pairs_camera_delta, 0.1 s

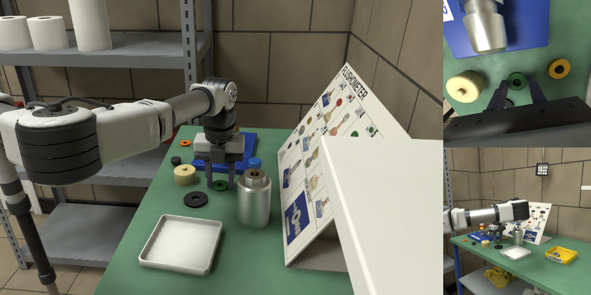R -3 83 822, 2 88 47, 99 4 -11, 41. Base. Camera 477, -1 -88 -47

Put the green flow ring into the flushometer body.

position x=+0 y=-4 z=-2 grip=-11 | base forward=+0 left=+0 turn_left=+0.0
